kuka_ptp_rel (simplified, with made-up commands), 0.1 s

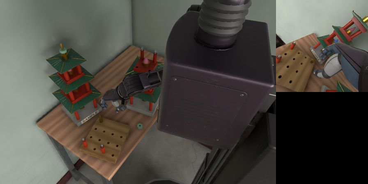R joints -7 38 -34 121 -5 -66 55, 364 -164 993, 4 1 -100, 100 -9 4, 39, tips 12 14 104, 20 65 105, 5 65 105, -8 34 56, -18 33 50. Torso joints 929. Base. Camera 69 319 1703, 23 -64 -74, -94 -33 0

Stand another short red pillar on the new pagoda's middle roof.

PTP_REL {A1 1.23, A2 -3.41, A3 -2.04, A4 -3.42, A5 -1.81, A6 0.62, A7 -0.89}
GRIP(39.2)
